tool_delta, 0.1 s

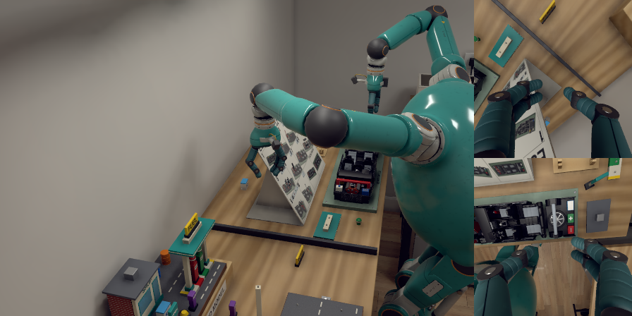R 460 672 1632, -1 100 0, 36 1 93, 57, tips 0 -38 145, 12 36 146, -12 36 147. L 49 676 1227, 1 100 0, -95 0 -32, 32, tips 0 25 146, 12 -24 146, -12 -24 147. Base. Camera 1688, -3 46 89, 100 6 0

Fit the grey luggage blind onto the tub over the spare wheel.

R494499486500499500501i500500500m500501500 L500500500500500500501t500500500i500500500m500500500 B500500500
